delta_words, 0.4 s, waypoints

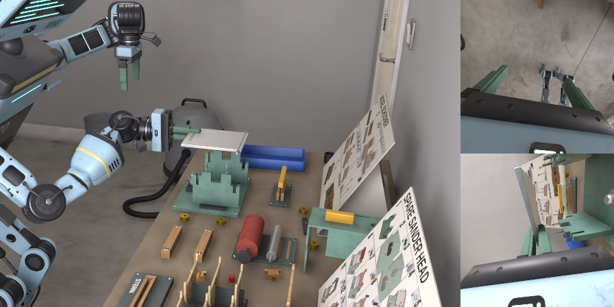R -68 591 1571, 98 -1 -18, 1 100 0, 7. L -294 540 1878, 0 100 0, -16 0 -99, 110. Base. Camera 752, 2 38 92, 100 -4 0

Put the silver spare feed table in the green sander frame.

R right 1 down 46 away 5 tipaway 0 close 6 L right 0 B500500500
